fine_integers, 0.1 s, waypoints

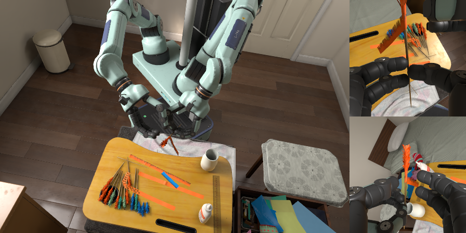R 475 476 623, -18 88 -43, 63 -23 -74, 29, tips 0 -27 177, 15 25 178, -15 25 178. L 405 488 561, 57 2 -82, 35 -91 22, 0, tips 0 11 159, 15 -9 160, -15 -9 160. Camera 756 863 1325, -41 -45 -79, -81 58 9
47534,47586,62257,-18596,-8061,-2570,2871,0,-2652,17678,1517,2469,17827,-1517,2469,17827,40453,48786,56066,28319,6188,8842,0,0,1118,15859,1517,-902,15973,-1517,-862,16021

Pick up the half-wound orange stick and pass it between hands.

47491,47862,62057,-18596,-8055,-2570,2356,0,-2252,17678,1517,2069,17827,-1517,2069,17827,40513,48809,56059,28356,6341,8634,97,0,902,15723,1517,-708,15852,-1517,-569,15900
